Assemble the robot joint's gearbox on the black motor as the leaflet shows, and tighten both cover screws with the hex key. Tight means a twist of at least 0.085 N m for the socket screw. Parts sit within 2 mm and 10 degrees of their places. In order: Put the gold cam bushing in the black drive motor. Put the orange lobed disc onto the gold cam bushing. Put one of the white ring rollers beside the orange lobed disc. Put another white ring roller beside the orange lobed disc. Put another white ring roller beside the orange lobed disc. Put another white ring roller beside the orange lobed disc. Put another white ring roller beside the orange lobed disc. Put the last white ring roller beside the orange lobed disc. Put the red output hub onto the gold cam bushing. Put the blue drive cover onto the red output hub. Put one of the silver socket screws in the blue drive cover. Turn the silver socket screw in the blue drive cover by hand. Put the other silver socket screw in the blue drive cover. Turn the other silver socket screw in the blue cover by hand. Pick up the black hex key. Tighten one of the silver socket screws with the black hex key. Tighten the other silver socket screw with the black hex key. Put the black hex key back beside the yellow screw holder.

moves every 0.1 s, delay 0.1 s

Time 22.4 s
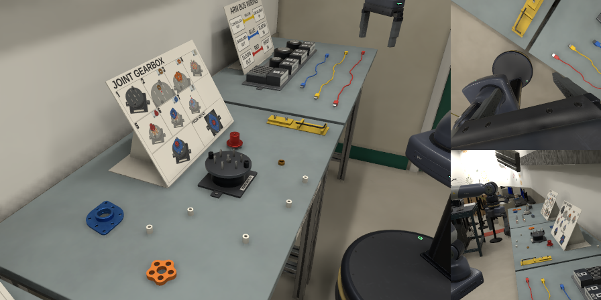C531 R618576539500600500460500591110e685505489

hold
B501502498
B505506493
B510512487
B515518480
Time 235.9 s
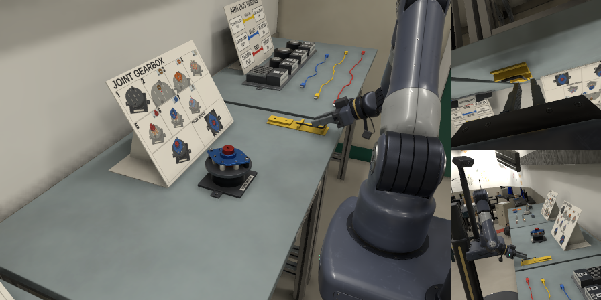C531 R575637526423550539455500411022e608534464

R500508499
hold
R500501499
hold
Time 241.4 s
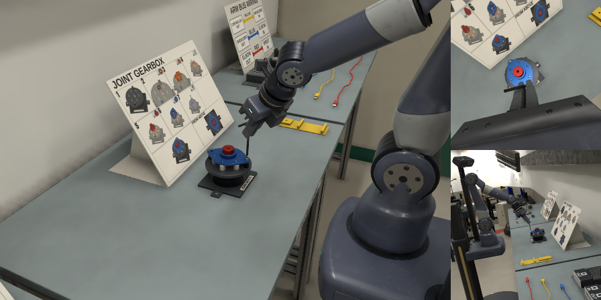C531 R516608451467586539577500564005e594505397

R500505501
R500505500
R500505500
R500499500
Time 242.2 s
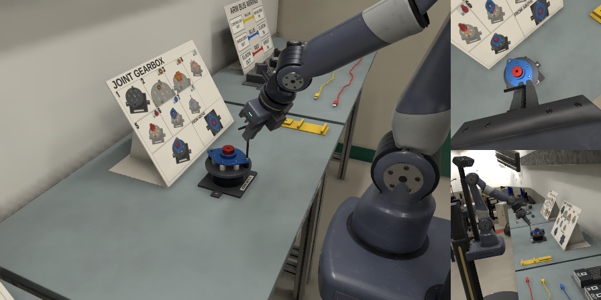C531 R516610451467586539576500564005e593505398

hold
R500500500500502500500
R499501501500509500500
R499501502499515500500
R499501501499518500500
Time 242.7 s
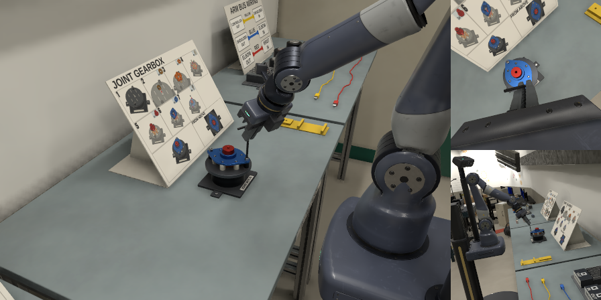C531 R516610452471586542582500557005e592505399

R500500499500518500500
R501501499500518501500
R501501500499518501500
R501501501499518501500
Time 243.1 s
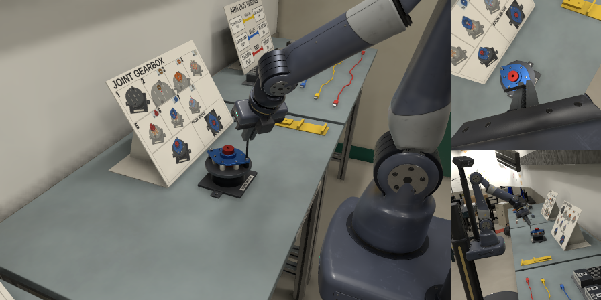C531 R516610452485586549596500529005e586505402

R501501501499518500500
R501501501500518500500
R500501500500519500500
R500502500500518501500
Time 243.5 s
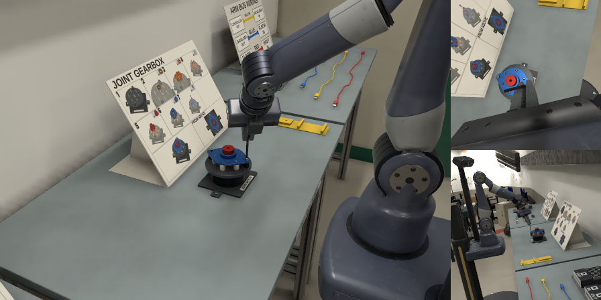C531 R516610452497586551600500506005e581505403

R500501500499518501500
R500501501499518501500
R500501500499518501500
R501501500500518501500
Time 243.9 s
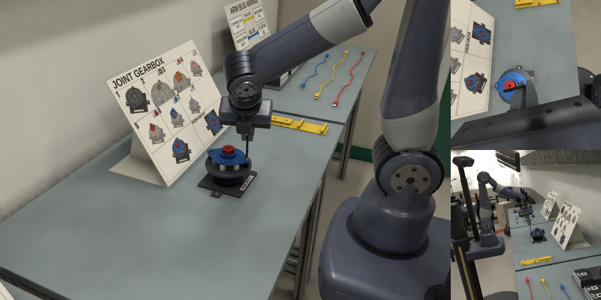C531 R516610452511586550598500478005e573506405

R501501500500518501500
R500501501500518500500
R500502501499518500500
R501501501499519501500
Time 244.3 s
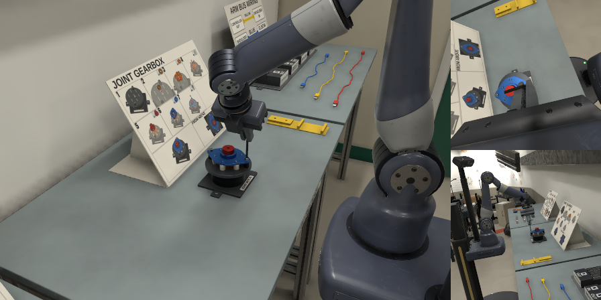C531 R516610452526586544586499449005e565508408

R501501500500518501500
R501501500500518501500
R501501500500517501500
R501502500499513501500
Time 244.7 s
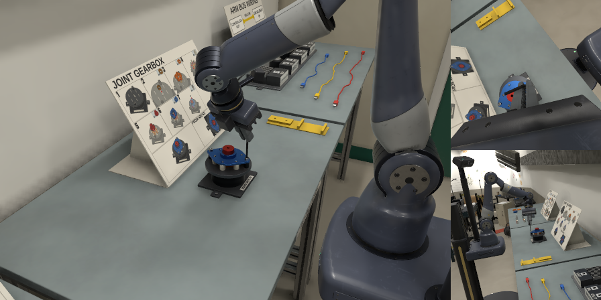C531 R516610452535586537572500431005e561509409

R501501500499509501500
R501501500500507501500
R500500500500498500500
hold
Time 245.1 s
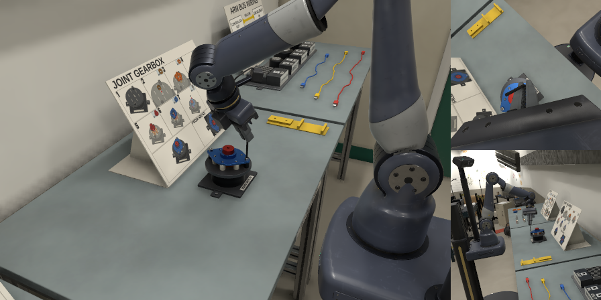C531 R516610452539586533565500424005e558510411

hold
hold
hold
R500499500500494501500
R500499500500488500500
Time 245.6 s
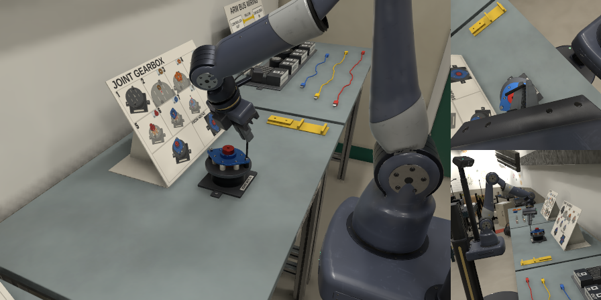C531 R516610452537586535569500427005e559510410

R500499500500486500500
R500499500500488500500
R501497500500492501500
R501494500499497501500
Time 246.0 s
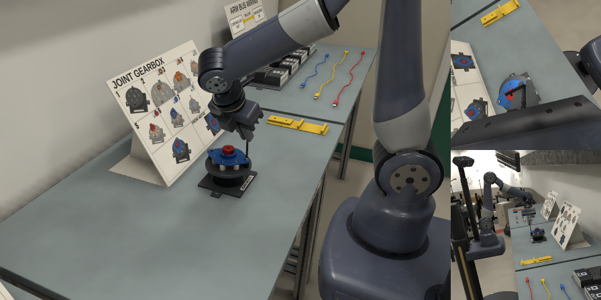C531 R516610452531586541580500440005e562509409

R500491500
R500489500500499500500
R499488502500495500500
R497486503500490500500
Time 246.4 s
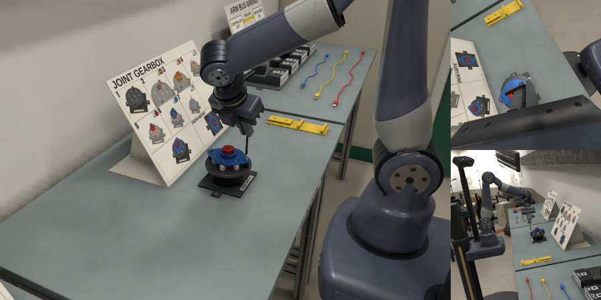C531 R516606452528586542582500443005e566507407

R490483507500479500500
R482483510500469500500
R476487513501462500500
R472493514501458500500
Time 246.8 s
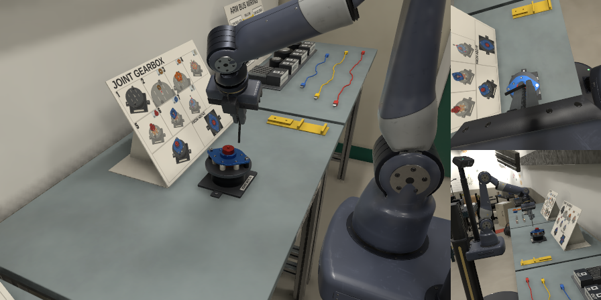C531 R509599456509586550598500483005e573506405

R471499514500456500500
R472504512500458500500
R476509510500464501500
R482514507500471501500
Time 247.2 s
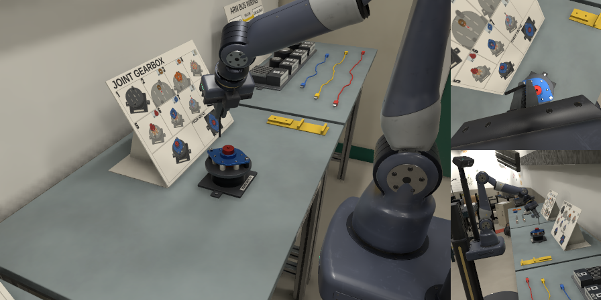C531 R498600461481586547593500537005e576506406

R490513504500481500500
R496510501500489500500
R499506500500495500500
hold
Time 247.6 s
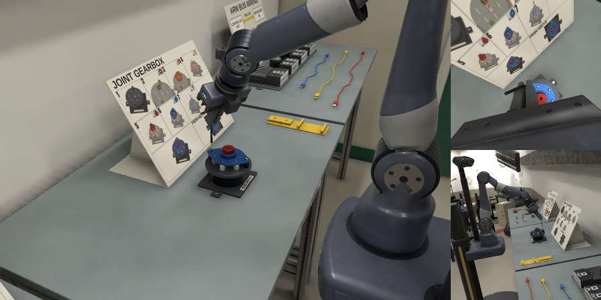C531 R494605462470586541580500559005e574506408

hold
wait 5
R501500499
hold
hold
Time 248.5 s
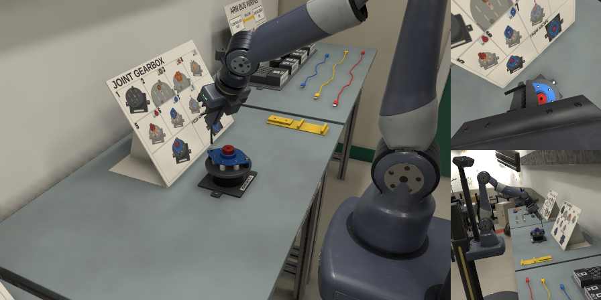C531 R494605462469586541580500560005e574506408

hold
R500501501
R500503502501500501500
R499504502
R500505501502500500500
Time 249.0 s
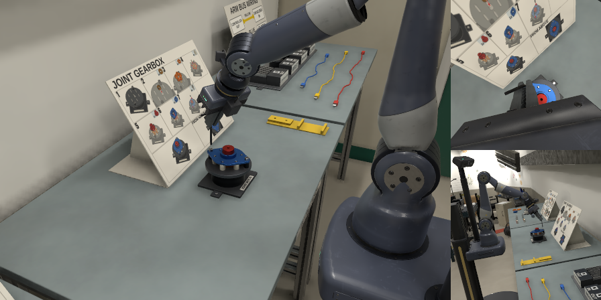C531 R493606462469586541580500560005e573506408

R500505501
R500505501
R500505500
R501506500
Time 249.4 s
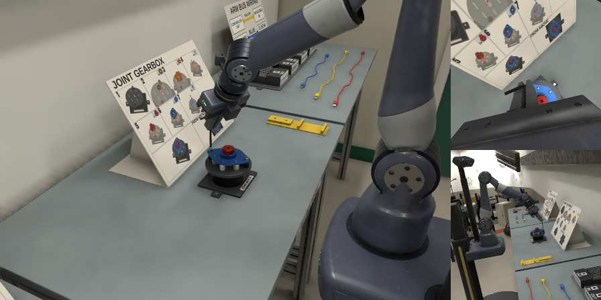C531 R493609463469585543580499560005e572506409

R501505500
R500505500
R500499501
hold
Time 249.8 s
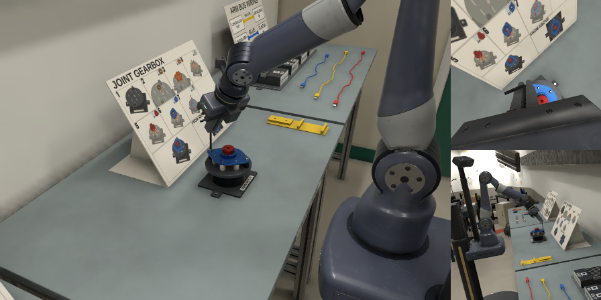C531 R493610463469585543580499560005e571507409

hold
R501500500
hold
hold
R500500501500503500500
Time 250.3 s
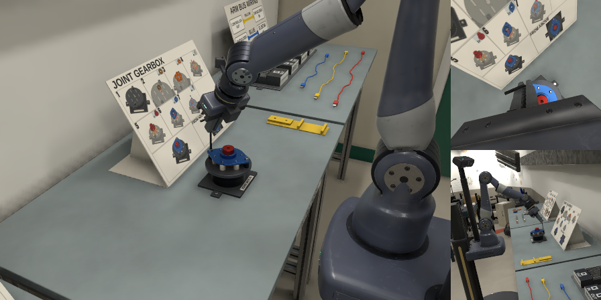C531 R493610463469585542580499560005e571507409

R500500501500511500500
R500501501500516500500
R500501500500518501500
R500501499500518501500
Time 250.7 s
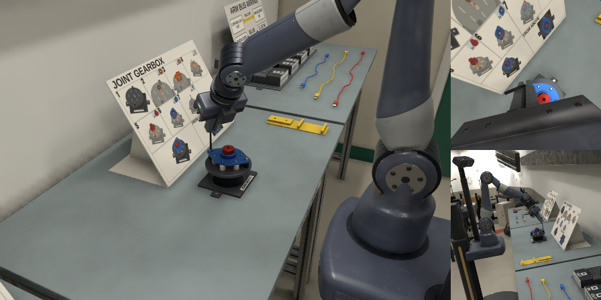C531 R493610463477585547589499545005e568507409

R501501499500518501500
R501501500500518501500
R502501501499518500500
R501501502499518500500
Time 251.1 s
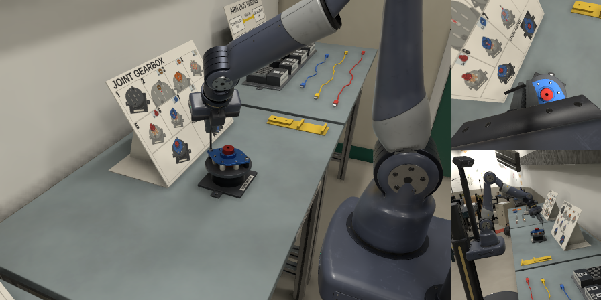C531 R493610463491585552598499519005e563508410

R501501501500518500500
R500501500500518500500
R500501500500518501500
R501502500500518501500
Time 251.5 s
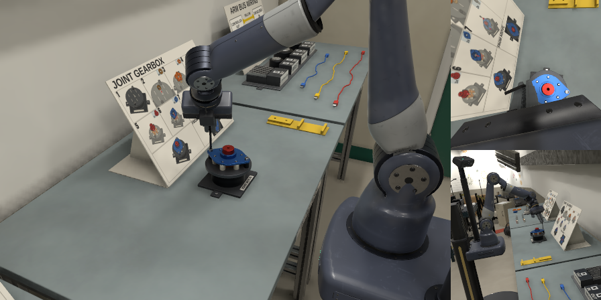C531 R493610463507585552599499488005e555511411

R501502500500518501500
R500501501500518501500
R500501501500518500500
R501501501500518501500
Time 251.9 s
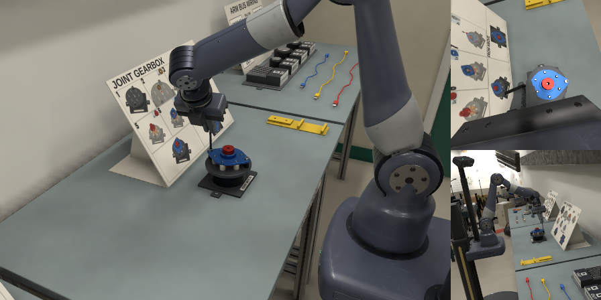C531 R494610463520585549593499464005e550513413

R501501501500518501500
R501501501500518501500
R501501500500518501500
R501501500500518501500
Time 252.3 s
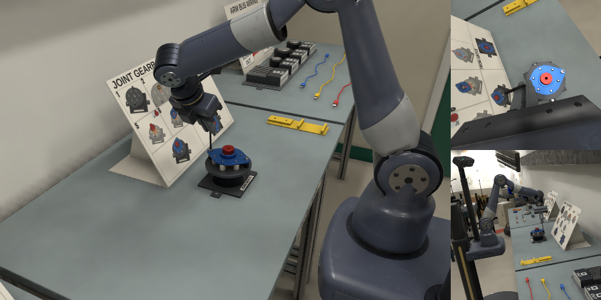C531 R494611463532585542580499440005e544517415

R501501501500518501500
R501501501499519500500
R501501501499519500500
R501501500500518501500
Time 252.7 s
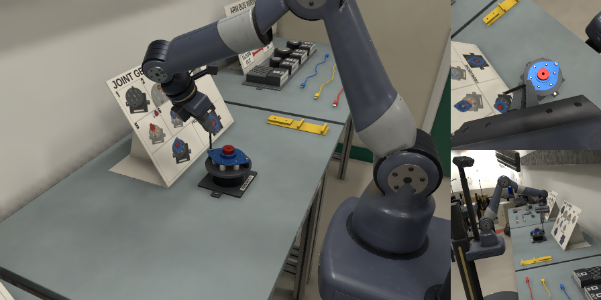C531 R494610463543585531560498420005e539520419

R501502500501518501500
R501501500500518501500
R501501501500518501500
R501501501500518501500
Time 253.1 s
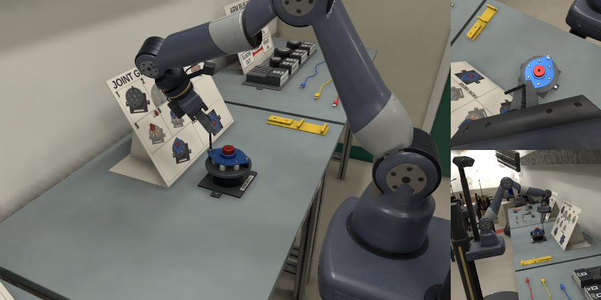C531 R494611463550585518536499407005e536524422

R501501501500518500500
R501501501500518501500
R501501500500518501500
R501501500500518501500
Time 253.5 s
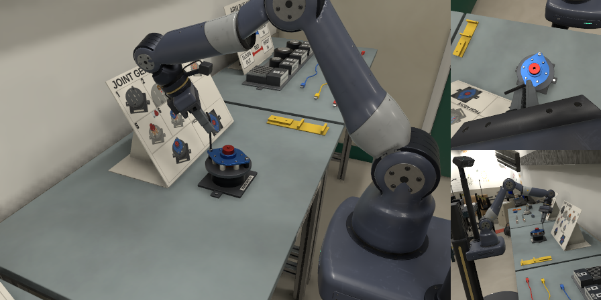C531 R494611462553585504509499400005e533527427

R501501500500518500500
R501501501500514500500
R501501501500507501500
hold
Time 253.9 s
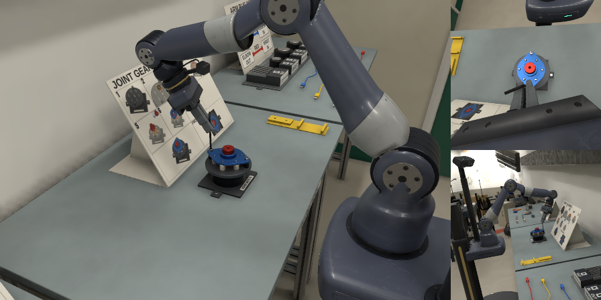C531 R494610462553584492487498401005e532529430

hold
R501501501500492500500
R501500501500485500500
R501498500501489501500
